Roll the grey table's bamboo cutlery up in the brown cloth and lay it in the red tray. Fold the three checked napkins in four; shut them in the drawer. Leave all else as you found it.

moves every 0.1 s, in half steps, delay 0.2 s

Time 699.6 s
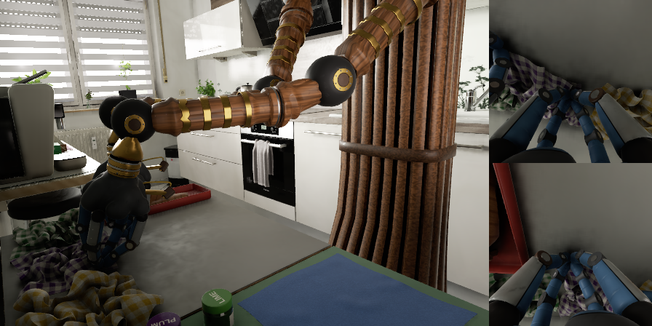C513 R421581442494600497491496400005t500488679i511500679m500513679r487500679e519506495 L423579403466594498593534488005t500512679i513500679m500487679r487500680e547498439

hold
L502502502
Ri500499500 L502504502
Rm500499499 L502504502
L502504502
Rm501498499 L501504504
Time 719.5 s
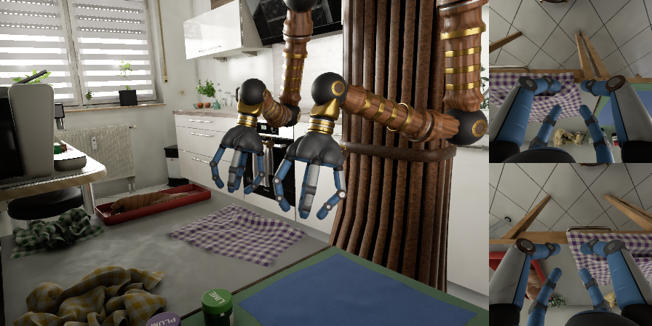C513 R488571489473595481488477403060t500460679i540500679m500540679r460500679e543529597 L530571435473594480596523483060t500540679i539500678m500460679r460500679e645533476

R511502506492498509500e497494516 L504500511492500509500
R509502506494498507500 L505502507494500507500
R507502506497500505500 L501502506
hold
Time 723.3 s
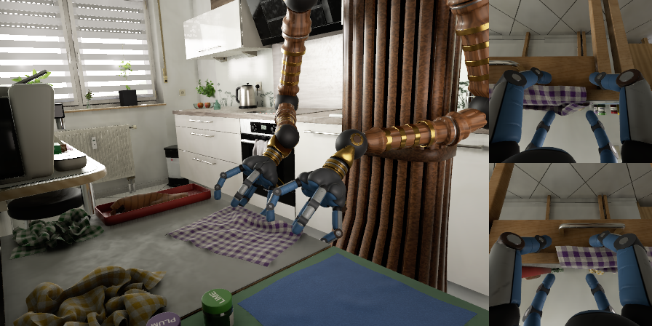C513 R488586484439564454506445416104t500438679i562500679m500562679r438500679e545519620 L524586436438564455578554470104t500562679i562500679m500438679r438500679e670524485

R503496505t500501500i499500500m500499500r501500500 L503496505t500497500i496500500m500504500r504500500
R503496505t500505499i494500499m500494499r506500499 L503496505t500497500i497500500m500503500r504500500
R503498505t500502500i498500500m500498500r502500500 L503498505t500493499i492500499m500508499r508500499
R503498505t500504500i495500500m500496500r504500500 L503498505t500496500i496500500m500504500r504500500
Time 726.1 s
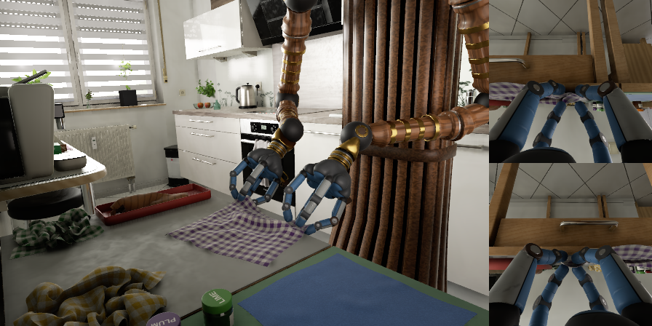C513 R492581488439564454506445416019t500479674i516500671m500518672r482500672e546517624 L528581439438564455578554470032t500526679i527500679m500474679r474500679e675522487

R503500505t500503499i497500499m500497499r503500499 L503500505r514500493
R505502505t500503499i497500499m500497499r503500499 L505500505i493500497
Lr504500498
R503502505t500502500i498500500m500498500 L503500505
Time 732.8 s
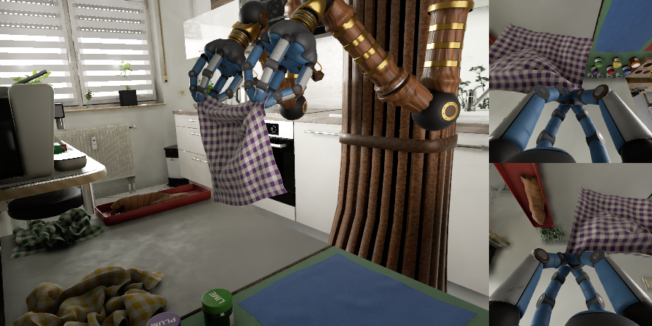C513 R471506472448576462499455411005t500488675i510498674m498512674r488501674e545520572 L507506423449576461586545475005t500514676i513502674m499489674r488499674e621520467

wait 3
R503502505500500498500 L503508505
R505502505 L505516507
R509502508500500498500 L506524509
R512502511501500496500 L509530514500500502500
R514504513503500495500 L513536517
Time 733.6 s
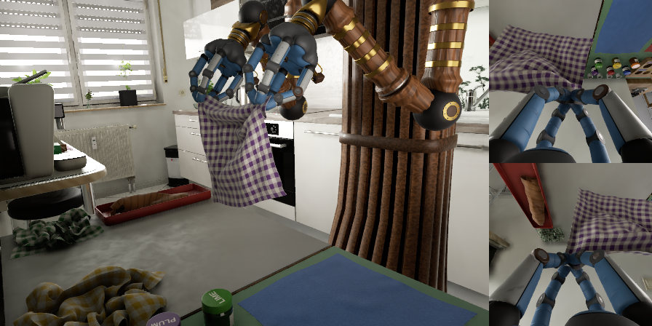C513 R471506472448577462498455411005t500488675i510498674m498512674r488501674e545520571 L507508423449577461586545475005t500514676i513502674m499489674r488499674e623520468

R516506514503500495500 L515540517
R517506514503500495500 L517540518
R519508516503500495500 L518538520500500502500
R521510517503500495500 L518536520
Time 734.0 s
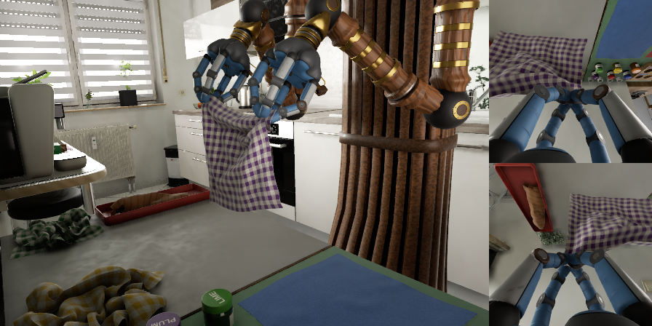C513 R474507474451579464497457410005t500488675i510498674m498512674r488501674e545520572 L510515426448576461585546475005t500514676i513502674m499489674r488499674e632520471

R521510519503500495500 L520536521
R521510517503500495500 L520534521
R523512517505500495500 L522532523500500502500
R526514522506500493500 L525530526
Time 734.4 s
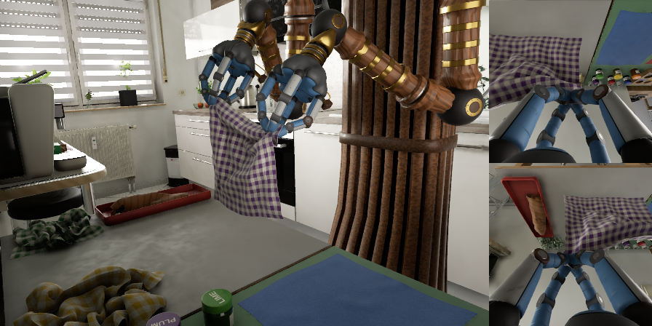C513 R479508477454582466495459409005t500488675i510498674m498512674r488501674e545519575 L514523430447576461585546475005t500514676i513502674m499489674r488499674e642519475

R528516524506500493500 L527528526498500502500
R530520525506500493500 L527528526e536490504
R530522525504500493500 L529528527
R528522522504500493500 L529530527
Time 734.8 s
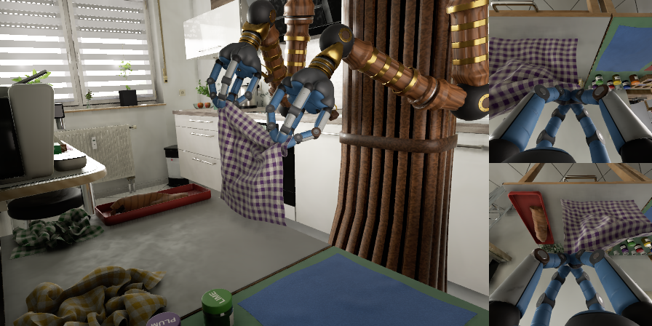C513 R485511481458585469493463407005t500488675i510499674m498512674r488501674e544519579 L519530434447575461585547475005t500514676i513502674m499489674r488499674e653516479

R526526520503500495500 L528530524
R523530519503500497500 L522532521
R519532518 L517536518
R512534513e491494523 L510536510
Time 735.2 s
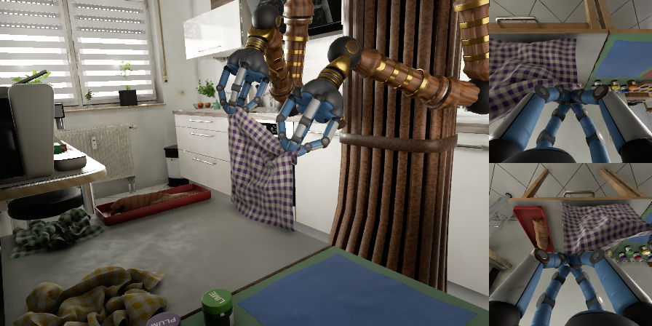C513 R492517486462588472492466406005t500488675i510499674m498512674r488501674e544517589 L526537440447575460584547475005t500514676i513502674m499489674r488499674e665512482

R505534507e491496514 L505532505
R501528504e498500500 L501526504
R499520504e502504492 L501520504
R502510502e503506486 L502512502
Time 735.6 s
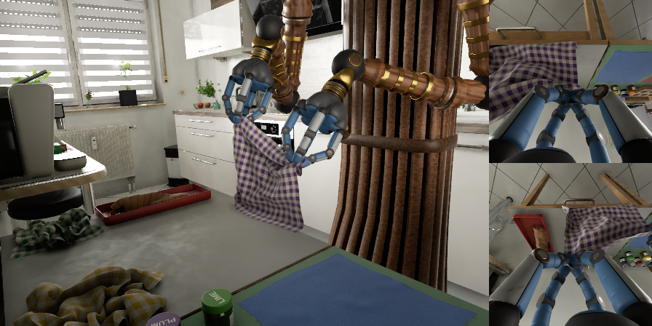C513 R494524487463589472491467406005t500488675i510499674m498512674r488501674e542514597 L528544441447575460584547475005t500514676i513502674m499489674r488499674e668511482

R502504502e502508480
Re503508478
hold
R501502504
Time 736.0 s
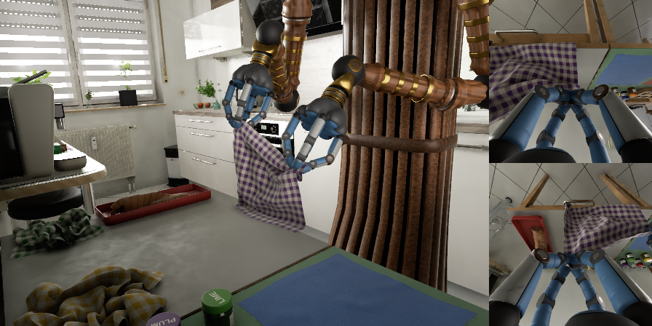C513 R494526487463589472491467406005t500488675i510499674m498512674r488501674e542514598 L528546441447575460585547475005t500514676i513502674m499489674r488499674e668510483

hold
hold
hold
R494504499 L496502501
R487506493 L490504498500500498500
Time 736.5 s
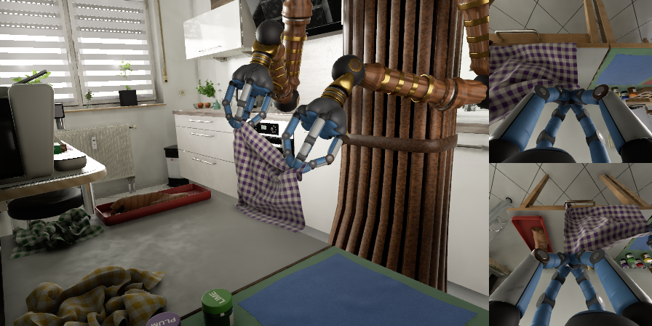C513 R494526487463589472492467406005t500488675i510499674m498512674r488501674e542514598 L528546441447575460585547475005t500514676i513502674m499489674r488499674e668510483

R478510487 L485508493503500495500
R471514484 L480510488506500491500
R466518478500500498500 L475512484508500490500
R464520476 L473514482508500490500
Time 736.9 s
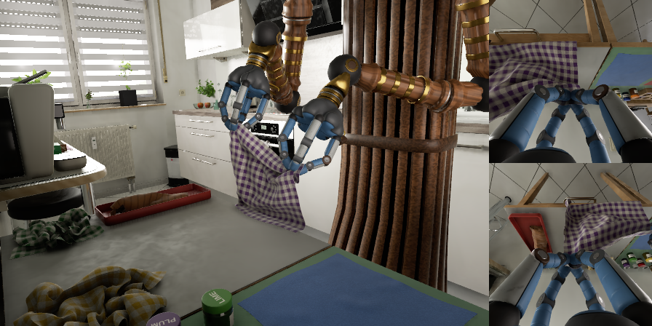C513 R489528484463589472492467406005t500488675i510499674m498512674r488501674e543515593 L524548439449578462586545476005t500514676i513502674m499489674r488499674e662513481

R462522478502500498500 L473514482506500489500
R462522478 L473514484506500489500
R464524476502500498500 L473514484508500490500
R464524478503500495500 L473516482508500490500
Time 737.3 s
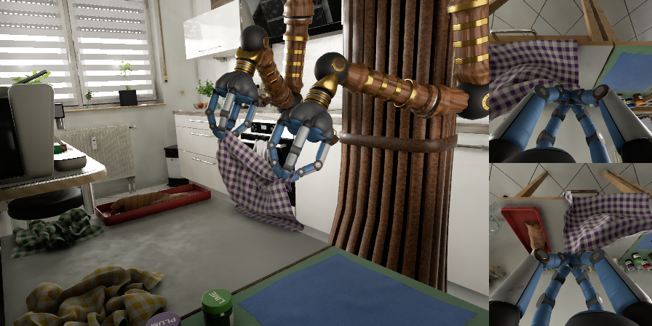C513 R482532479465590474491469405005t500488675i510499674m498512674r488501674e544517585 L519551435455583466589540478005t500514676i513502674m499489674r488499674e653516478

R466526476504500493500 L475518482508500490500
R466528476505500495500 L475518482508500490500
R466528478505500495500 L475518484506500489500
R466528478506500493500 L475518484506500489500
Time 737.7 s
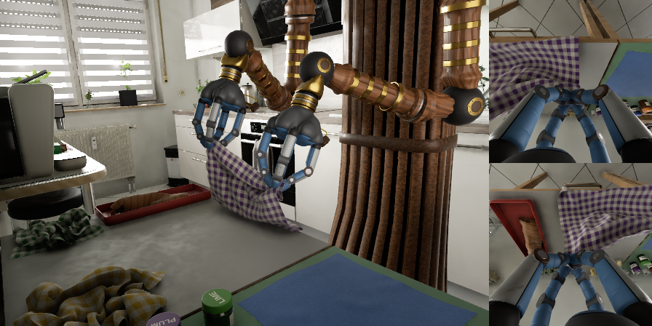C513 R474537473469592476490472404005t500488675i510499674m498512674r488501674e545519572 L513554431462588472592534481005t500514676i513502674m499489674r488499674e641519474

R466530478506500493500 L475518482508500490500
R466532478503500495500 L475518482508502490500
R465532480503502495500 L475518484508500490500
R467532481506502493500 L475518484506500489500
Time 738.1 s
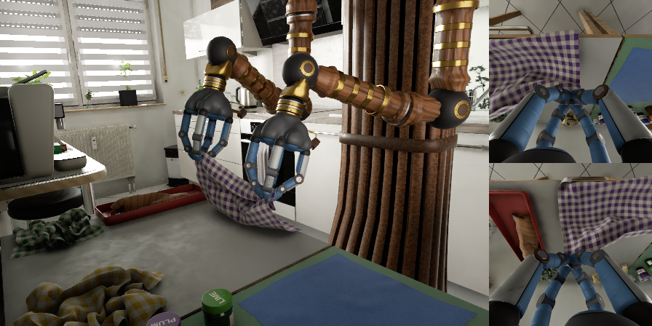C513 R466544467475595481489477403005t500488675i510499674m498512674r488501674e547520557 L508559427469593477595527482005t500514676i513502674m499489674r488499674e629520470

R468532479506500493500e502486404 L477518485506500489500
R468532479505500495500 L477518485508500490500
R470532479505500495500 L477518485508500491500
R467532481506500493500 L479518483506500491500
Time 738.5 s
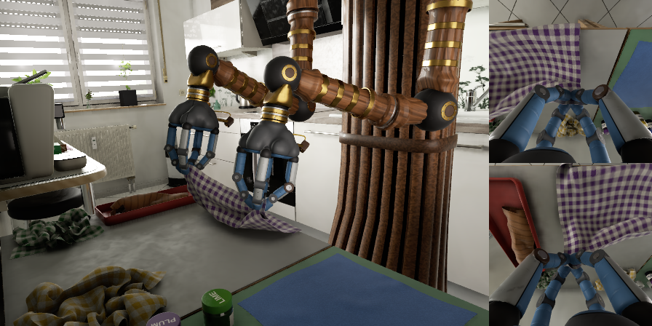C513 R458551462480597484487482403005t500488675i510499674m498512675r488501674e547518542 L502563423477596483597520484005t500514676i513502674m499489675r488499674e618520465

R469534481506500493500 L481518486506500491500
R469534481506500493500 L480520488506500491500
R469534481506500493500 L480520488506500491500
R469534481505502495500 L480518488506500493500
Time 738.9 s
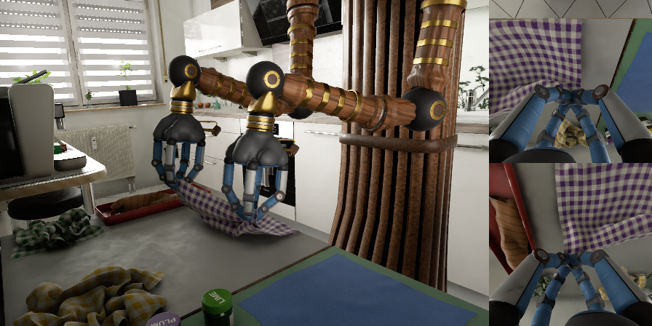C513 R451559457486598489487487402005t500488675i510499674m498512675r488501674e544514528 L498567419485598488598514485005t500514676i513502674m499489675r488499674e608519460

R471536482505502495500 L481518486506500493500
R469536481506500493500 L481520486506500491500
R467534481506500493500 L479518485506500491500
R467532481506500493500 L477518485506500491500
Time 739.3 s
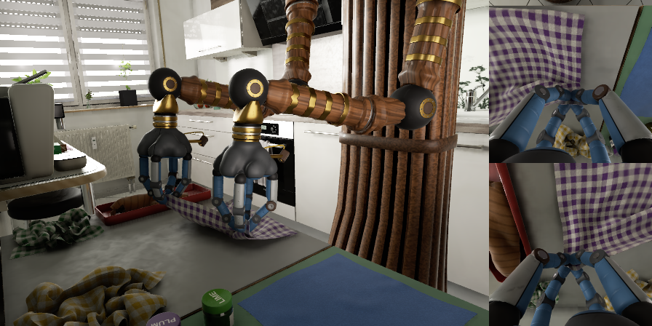C513 R444567452492599494485493401005t500488675i510499674m498512675r488501674e539509516 L493572415491599493599508485005t500514676i513502674m499489675r488499674e600517456

R467530481506500493500 L475518482506500491500
R467528481506500491500 L475516482508500491500
R469524481506500491500 L475514482508500491500
R473518484506500493500 L477512483506500491500
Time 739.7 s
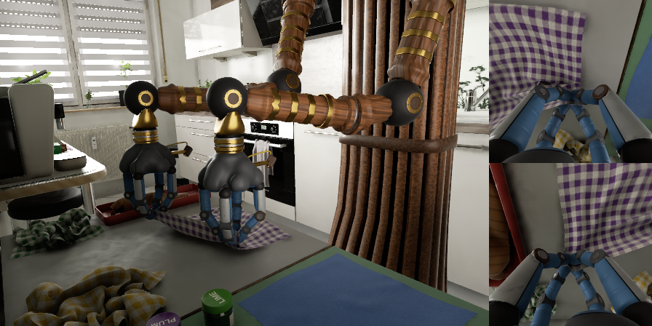C513 R436574447499600499485499401005t500488675i510499675m498512675r488502674e529501506 L488576411498600499599501485005t500514676i512502674m499488675r488499674e590513451

R480512490505502495500 L484508488504500493500
R487508495503502497500r509498495 L491504494503500497500
R494504499 L496502499
L502500500500500500500
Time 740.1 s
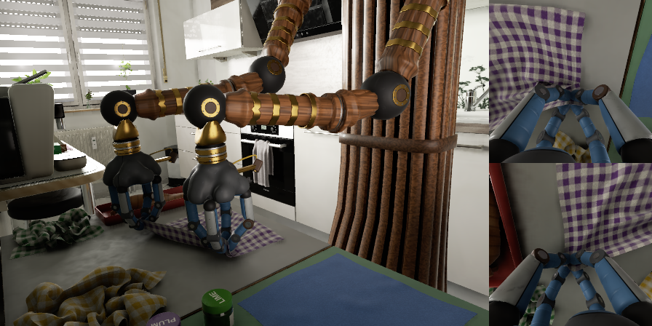C513 R430579443506600504485505401005t500488675i511499675m499512675r488502674e515491498 L483578408505600504599496485005t500513675i512502674m499488675r489499674e578508445

hold
L502500502
R503500505500500500500
R501500504 Li492498496
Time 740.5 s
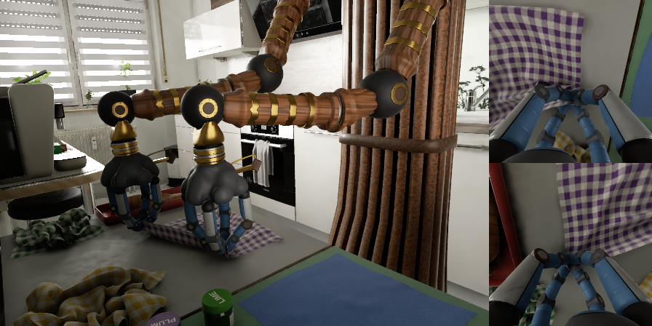C513 R430579443505600504485504401005t500488675i511499675m499512675r488502674e515491497 L483578408505600504599496485005t500513675i512502674m499488675r489499674e578507445

R500498502t500502499i495501497m501495498r504498498 L500498500t500498499i496498498m501505497r505501498
Rt500495502i504501502m501503502r496498502 L498498500t500505501i504498502m501496501r496501502
R500496500t500488503i512501504m501511504r488498504 L498496500t500511503i512499504m501488503r488501504
R500496500t500491503i510501504m501509504r491499504 L498496502t500509504i510499505m501489504r488501505
R500496500t500490502i512500503m501511503r489500503 L496496501t500509502i512500503m500488503r488501503
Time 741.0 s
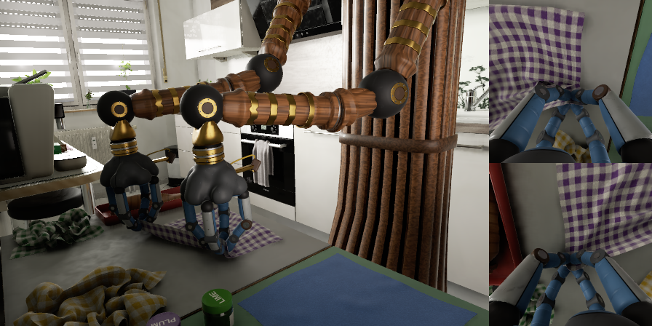C513 R430578442505600504485505401010t500485677i513499676m499514676r486500676e515490497 L483578407505600504599496485010t500516676i514501675m500486676r487499675e578507444

R500498502t500497501i505500501m500504501r496500501 L496496501t500504500i505500501m500495501r494501501
R500496500t500494500i507500500m500507500r493500500 L498496502t500506500i506500500m500494500r494500500
R500496500t500499500i502500500m500502500r498500500 L498498502t500502500i502500500m500498500r497500500
R500496500t500494500i507500500m500507500r493500500 L498496502t500505500i506500500m500494500r494500500
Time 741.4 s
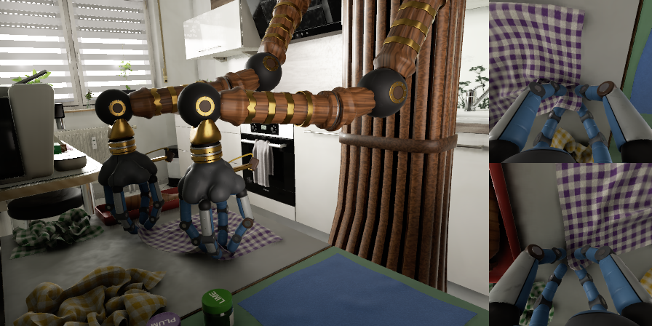C513 R429577442505600504485505401030t500475679i524500679m500524679r476500679e514490497 L482577407505600504599496485032t500526679i526500679m500474679r475500679e577507444

R500498502t500498500i502500500m500502500r497500500 L498496502t500502500i503500500m500497500r497500500
R500498502t500493500i507500500m500507500r493500500 L496496501t500506500i506500500m500494500r494500500
R500496500
L500498502
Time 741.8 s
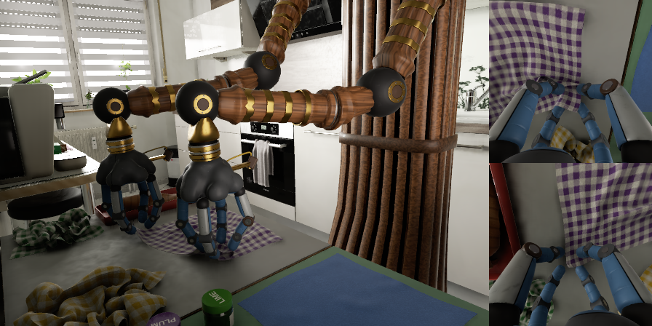C513 R428577441505600504485505401040t500470679i530500679m500530679r470500679e513489496 L481576406505600504599496485042t500531679i531500679m500469678r469500679e576506444

hold
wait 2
L500500502
R501496504e477474483 L500496500
R503488505500500502500e483478482 L500486500
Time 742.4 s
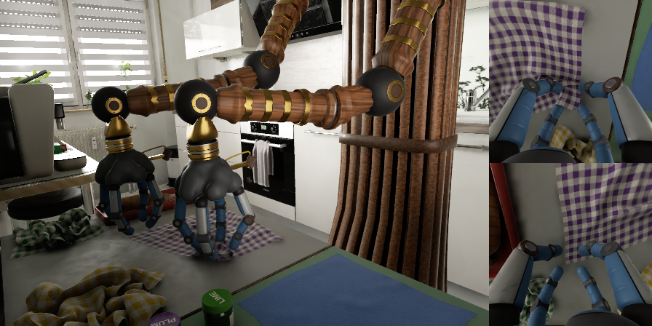C513 R428576440505600504485505401050t500465679i535500679m500535679r465500679e513488496 L480576406505600504599496485049t500535679i535500679m500466679r465500679e576506443

R503476503 L500476500498500502500
R505470505497500503500 L502470502497500503500
R507470508497500503500 L502470502497500503500
R508476510498500502500 L503474503498500502500
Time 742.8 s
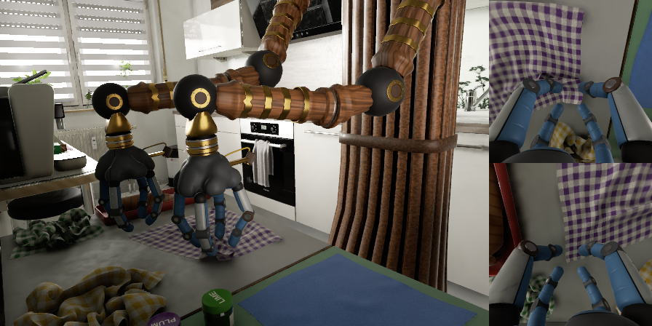C513 R428573440504600504485504401050t500465679i535500679m500535679r465500679e515489495 L480573406504600503599496485049t500535679i535500679m500466679r465500679e576506443

R514482513498500502500t500506500i494500500m500494500r505500500 L509480506498500502500t500495500i495500500m500504500r505500500
R522486521499500504500 L512486509497500503500
R531488527499500504500t500506500i494500500m500494500r505500500 L517488514497502503500t500495500m500504500r505500500
R538490531498500502500t500506500i494500500m500494500r505500500 L523488519t500495500i495500500m500505500r505500500
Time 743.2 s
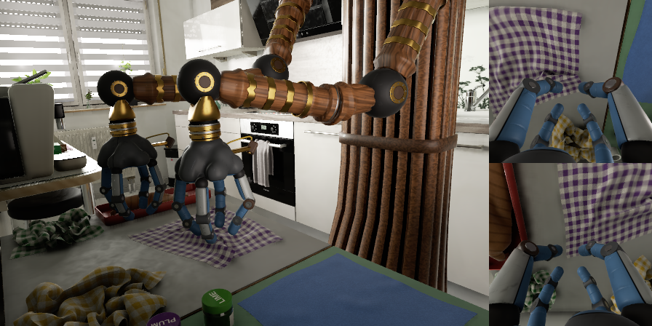C513 R430567442501600501485501401045t500468679i532500679m500532679r467500679e522494498 L481567406502600501599498485045t500532679i532500679m500467679r467500679e579508445

R542492533498500502500t500506500i494500500m500494500r505500500 L526492522498500502500t500496500i495500500r505500500
R545494536498500502500t500506500i494500500m500494500r505500500 L526494522497500503500t500495500i495500500m500505500r505500500
R547498539498500502500t500506500i494500500m500494500r506500500 L528496522498500502500t500495500i495500500m500505500r505500500
R545500538t500506500i494500500m500494500r506500500e528518522 L528496520498500502500t500495500i495500500m500505500r505500500
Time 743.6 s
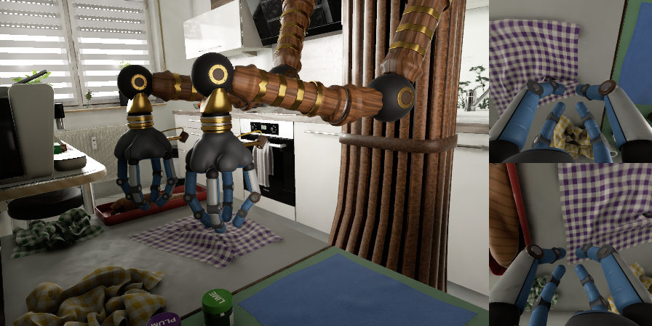C513 R439564448499600499486499401030t500476679i525500680m500525679r473500679e532502506 L486564410499600499599501485034t500526679i527500679m500472679r473500679e586511448

R541500537500500500500t500506499i493500499m500493499r506500499e524514520 L526498520498500502500t500495500i495500500m500505500r506500500
R538500533500500500500t500506499i493500499m500493499r506500499e518514520 L524500520t500495500i495500500m500505500r506500500
R537504530t500505500i494500500m500494500r505500500e514512521 L523502517t500495500i495500500m500505500r506500500
R537506530t500504500i495500500m500495500r504500500e514510521 L521504517500500500500t500495500i494500500m500505500r506500500
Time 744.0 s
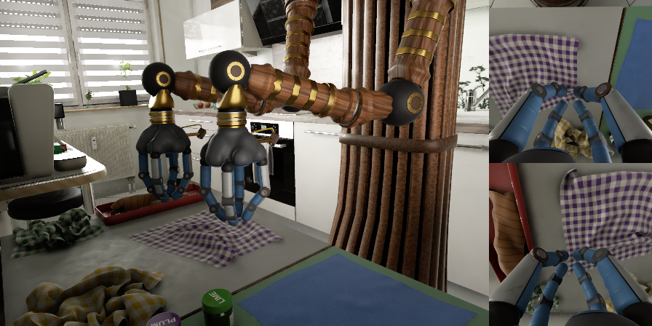C513 R447563455497600498486498401017t500482679i519500680m500519679r479500679e538507513 L491563413498600498599502485024t500521679i522500679m500477679r478500679e591513451

R536506532r505500500e514510521 L521504517t500495500i494500500m500505500r506500500
R536508532500500500500i496500498m500497498r503500499e512510523 L523506519t500496500i494500500m500506500r505500499
R536510532t500505498i492500496m500492496r507500497e511510525 L521508519t500499500i497500499m500502499
R536510532t500501500i499500500m500499500r502500500 L521510517t500496498i493500496m500507496r508500496
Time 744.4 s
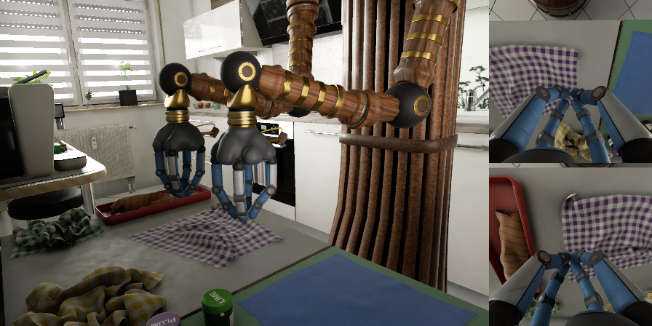C513 R456564463497600498486498401006t500488679i513500680m500513679r485500679e544514526 L497564417497600498599502485010t500514679i515500679m500484679r486500680e597516454

R533510529 L521510517t500499500i499500500m500502500r501500500
R529512527 L517510514i499500500
R524512521i499500499 L514510511
R519508516 L510508510
